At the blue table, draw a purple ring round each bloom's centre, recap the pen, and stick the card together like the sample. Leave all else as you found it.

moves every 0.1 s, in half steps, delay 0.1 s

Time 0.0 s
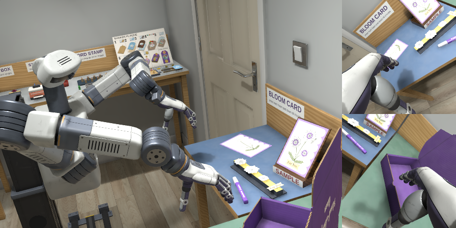C522 R499645450500600500596500529096t515488623i521606624m504606625r487607622l472604602e399571435 L485644561500600500404500471096t515512623i521394624m504394625r487393622l472396602e445598636

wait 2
R502500502502500498500
R504500504507500495500
R505500505511500491500e490518485
R507498507515498486500
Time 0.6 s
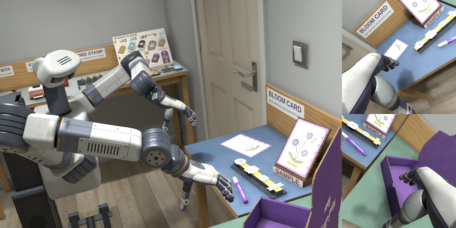C522 R500645451504600504596495529096t515488623i521606624m504606625r487607622l472604602e398574433 L485644561500600500404500471096t515512623i521394624m504394625r487393622l472396602e445598636

R511498511518498482500e485528478
R516496514522500479500
R518494514524502477500
R522492516525502473500e484554464
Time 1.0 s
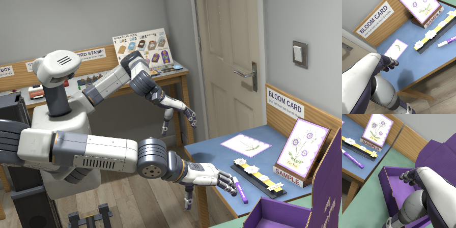C522 R503644454518597519594477527096t515488623i521606624m504606625r487607622l472604602e394582427 L485644562500600500404500471096t515512623i521394624m504394625r487393622l472396602e445598636

R524490517529504470500e488558465
R528488519531506470500e492564463
R530488519531508470500e498570464
R532490518529510470500
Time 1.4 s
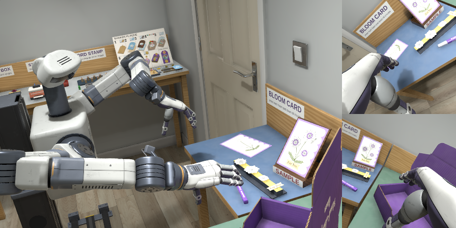C522 R510641459539584537587453516096t515488623i521606624m504606625r487607622l472604602e393595419 L485644561500600500404500471096t515512623i521394624m504394625r487393622l472396602e445598636

R535490522529512472500
R537490524527514477500
R535496528526514483500
R536500534525514487500e538576479
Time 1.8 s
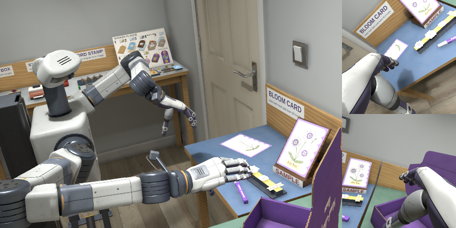C522 R518639464556567548578437497096t515488623i521606624m504606625r487607622l472604602e396611413 L485644561500600500404500471096t515512623i521394624m504394625r487393622l472396602e445598636

R539502540523514491500e548580482
R543504543520514500500e561576487
R546504549517514506500e570562492
R545506557514512513500e583546500
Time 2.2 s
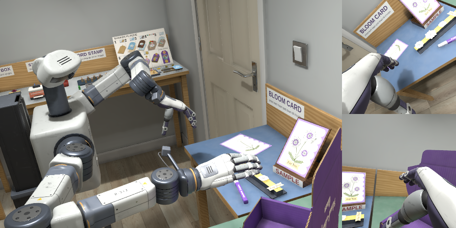C522 R527639473562559552576438479096t515488623i521606624m504606625r487607622l472604602e409627410 L485644561500600500404500471096t515512623i521394624m504394625r487393622l472396602e445598636

R540508564508510517500e585534506 Le500502502
R532510569501506524500e586520512
R519514574493500529500e589506518
R507518576485496530500
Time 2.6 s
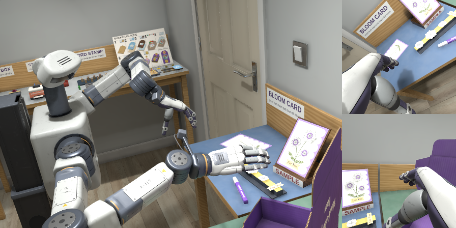C522 R533642487554567550584452475096t515488623i521606624m504606625r487607622l472604602e427631412 L485644561500600500404500471096t515512623i521394624m504394625r487393622l472396602e445598636

R495516575479492531500
R482514571475488531500e572474528 Le500498500
R473512560471486530500e562464529
R462508555465484530500e560450533
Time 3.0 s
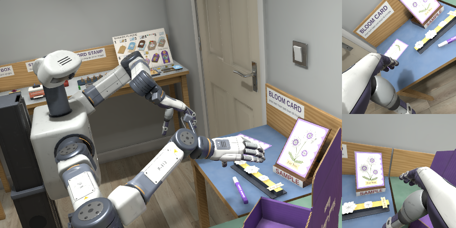C522 R530646501534585541594468488096t515488623i521606624m504606625r487607622l472604602e442627418 L485644561500600500404500471096t515512623i521394624m504394625r487393622l472396602e445598636

R459506545465484528500e550450530
R459502531467484524500e540454530
R458500521468486522500e529456523
R459498513470488520500e523456522
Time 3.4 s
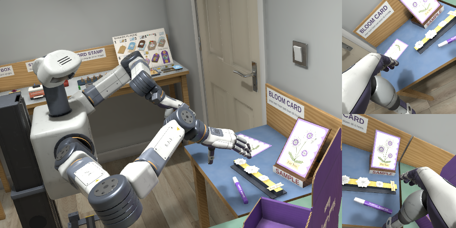C522 R520647508514597521599485505096t515488623i521606624m504606625r487607622l472604602e451617423 L485644561500600500404500471096t515512623i521394624m504394625r487393622l472396602e445598636

R463496508474488517500e516460520
R470496503477490513500e512468517
R474496501481492510500e507474511
R480496498485494510500e507480511
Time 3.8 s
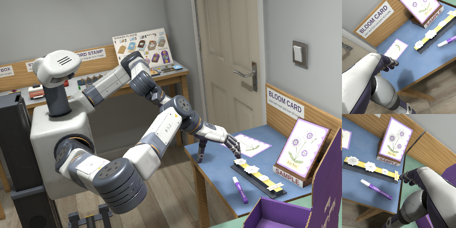C522 R513646508503600504599497514096t515488623i521606624m504606625r487607622l472604602e453610427 L485644561500600500404500471096t515512623i521394624m504394625r487393622l472396602e445598636

R488498499e503486508
R496500500496498502500
hold
hold
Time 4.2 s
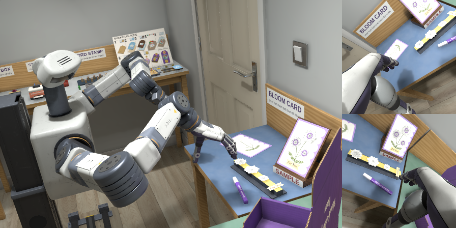C522 R511646508500600500599500515096t515488623i521606624m504606625r487607622l472604602e454608428 L485644561500600500404500471096t515512623i521394624m504394625r487393622l472396602e445598636

hold
Rr500498500
Ri501500500m501500500r500475500l501490505
Ri502500500m502500500r501445484l504460505
Ri502500500r502442458l507438483
Rr502464448l506450456
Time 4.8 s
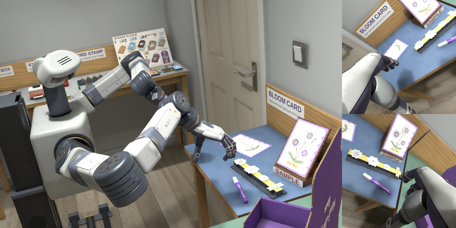C522 R511646508500600500599500515096t515488623i523605624m506606625r488551603l476561606e454608428 L485644561500600500404500471096t515512623i521394624m504394625r487393622l472396602e445598636

Rr501489463l503477457
Rr501499485l500498475
Rr501500496l500500494
R502502502t500506501i500491501m500493500l500501496 L502500502502500498500t500494501i500506501m500507500r500507500l500505503
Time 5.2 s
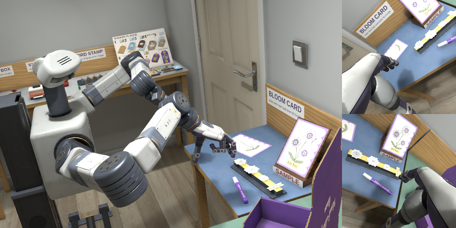C522 R511646508500600500599500515096t515488623i523606624m506606625r490540567l478538562e454608428 L485644561500600500404500471096t515512623i521394624m504394625r487393622l472396602e445598636

R515516508500502500500t500512501i500485501m500488500r500500499 L509504507504500485500t500489501i500512501m500512500r500512500l500509505
R532532514t500514501i501487500m500488500 L518510514507500473500t500487501i500514501m500512500r500512500l501509504
R549546523500504500500t500513500i501489500m500488500 L527514523512500460500t500487500i500512500m500512500r500512500l501510504
R558554528500504500500t500513500i500488500m500488500 L533518526515500452500t500488500i500511500m500512500r500512500l500508503
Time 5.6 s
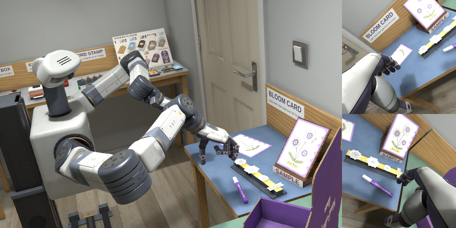C522 R517652511500600500599500514073t515503624i524589625m506592625r490540566l478539560e458608431 L489645564518598505406518472074t515498624i521410626m504408625r488408622l473407607e444597637

R560560529500506500500t500513500i500487500m500488500 L535520528516500448500t500488500i500511500m500512500r500512500l500516502e500496498
R557560526t500512500i500488500m500488500 L535520528516500448500t500488500i500511500m500512500r500512500l500514501e503498494
R547560521500504498500t500510500i500488500m501488500 L535518528516500448500t500498500i500501500m500501500r500505500l500505499e509508487
R534562516t500509500i500490500m501488500 L535520528516500448500t500493499i500503499m500501499r500505500l500501499e512512484
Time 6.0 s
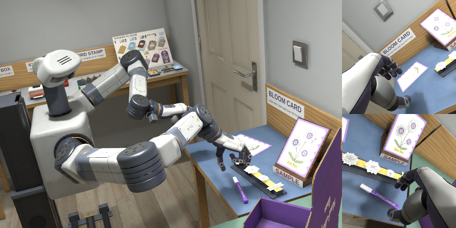C522 R529665516500600500599500510042t515518624i524573625m506576625r490540566l478539559e467608439 L498649571553584516420555476048t515485624i521422626m504421625r488422622l472422609e445598636

R521560512t500509500i500495500m500493500 L535522528516500448500t500497500i500504500m500504500r500503500l500501500e518518478
R508554503t500503500i500497500m500495500 L535522524515500452500m500505500e521524473
R502544500t500503500m500497500 L528518519511500458500t500499500m500504500e520522478
R500530500t500502499i500498499m500498499 L520510514509500471500t500494500i500503500m500501500
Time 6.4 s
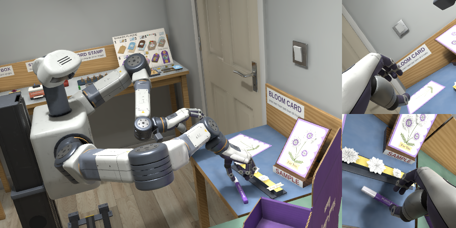C522 R532676518500600500600500510028t515525624i524567625m507568625r490540566l478539559e470611442 L506652576577559523444581483042t515482624i521426626m504424625r488425622l472423609e449602632

R500514500t500508498i499496499m500496498r500500498l501500499 L509504507504500485500t500488498i500506499m500502500
R498504500t500503500i500499500m500498500r499500500l501500500 L502502504t500501500i500499500m500501500
Rt501507499i500497500m500496500r500500498l500500499
Rt501511497i499495498m499494498r500500497l500500497 L500500500500500500500t500506501
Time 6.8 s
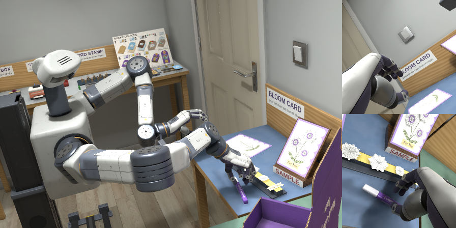C522 R532678518500600500600500510019t515530624i524564625m506564625r490540565l479539559e470612442 L507653578581553524449585485037t515478624i521427625m504426625r488425622l472423609e450603631

R500504500t500497501i500502501m500502501r500500501l500500501 Li500499500
R500514498500502500500m500504501
R498526498i501505501r500500502l500500502
R498530498r500500501
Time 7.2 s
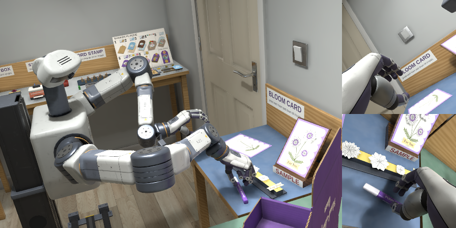C522 R532681518500600500600500509022t515528624i524566626m506566625r490540566l478539560e471613442 L507653577581553524449585485040t515480624i521426626m504426625r488425622l472423609e450603631

R498528500e505504505
R500522500
R500516500
hold
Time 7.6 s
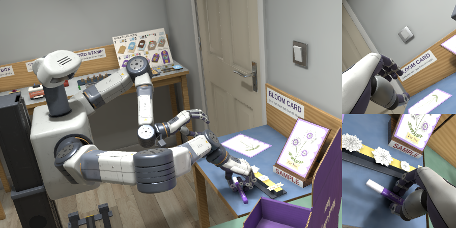C522 R531685518500600500600500509024t515527625i524566625m506566625r490540566l478539560e472614442 L507653578581553524449585485040t515480624i521426625m504426625r488425622l472423609e450603631

hold
R502506500t500499500
hold
Rt500505500i500496500m500496500
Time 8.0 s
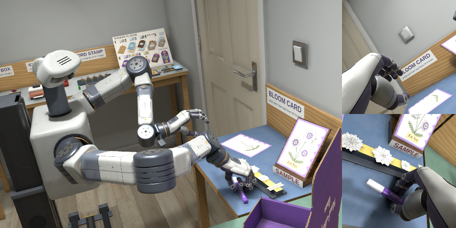C522 R531685518500600500600500509024t515527624i524566625m506566625r490540566l478539560e472614443 L507653577581553524449585485040t515480624i521426625m504426625r488425622l472423609e450603631

R500502498t500505500
R500500498t500505500i500496500m500496500
R502500500t500506500i500496500m500495500
Rt500505500i500496500
